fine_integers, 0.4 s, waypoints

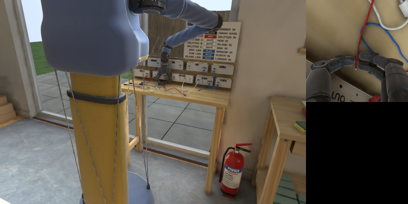R 701 -91 854, 7 6 -100, -59 81 1, 9, tips 0 -17 159, 15 14 160, -15 14 160. Camera -963 -661 1377, 86 34 -37, 38 -93 1
70107,-9148,85364,-9502,28998,551,883,0,-1685,15887,1517,1446,15979,-1517,1449,16004

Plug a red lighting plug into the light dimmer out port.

70103,-9147,85345,-9501,28993,548,156,0,-1627,15803,1517,664,15988,-1517,1207,16014
